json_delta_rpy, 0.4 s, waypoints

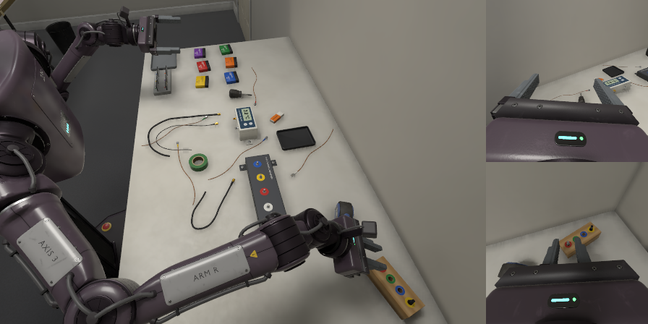R 681 -576 106, 72 -39 -58, -47 -88 0, 30. L 500 272 268, 93 -36 -7, -36 -84 -40, 110. Base. Camera 346 -647 709, 23 58 -78, 91 -41 -3

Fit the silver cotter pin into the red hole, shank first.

{"right": {"position": {"x": -35.8, "y": 18.9, "z": 36.2}, "rotation": {"roll": 0.1, "pitch": 0.2, "yaw": 0.0}}, "left": {"position": {"x": 0.0, "y": 0.2, "z": -0.2}}, "base": {"forward": -0.1, "left": 0.0, "turn_left": 0.0}}
